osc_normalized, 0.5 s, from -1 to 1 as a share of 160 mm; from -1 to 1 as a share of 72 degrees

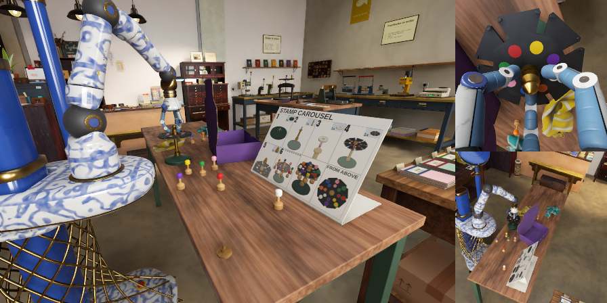R 308 308 986, 0 0 -100, -68 73 0, 32, tips 0 -24 146, 21 12 146, -21 12 146. Base. Camera 350 -720 1191, 20 93 -32, 97 -22 -4

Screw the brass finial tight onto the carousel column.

[0.004, -0.002, 0.001, -0.002, 0.001, 0.758, 0.55, 0.000, 0.000, 0.000, 0.000, 0.000, 0.000, 0.000, 0.000, 0.000, 0.000, 0.000, 0.000]
